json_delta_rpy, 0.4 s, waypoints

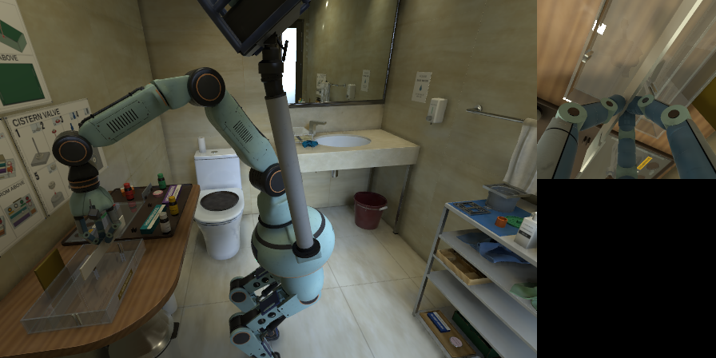R 447 221 99, 0 3 -100, 100 -1 0, 0, tips 0 -10 146, 6 4 146, -6 4 146. Base. Camera 72 838 516, -11 -90 -41, -99 13 -2

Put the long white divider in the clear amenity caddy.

{"arm": {"position": {"x": 0.8, "y": 63.3, "z": -6.6}, "rotation": {"roll": 0.6, "pitch": -0.1, "yaw": 0.5}, "grip": 0.04, "thumb": {"thumb_x": 0.0, "thumb_y": 15.3, "thumb_z": -8.2}, "index": {"index_x": -15.0, "index_y": -12.9, "index_z": -12.0}, "middle": {"middle_x": 15.0, "middle_y": -12.0, "middle_z": -12.0}}}
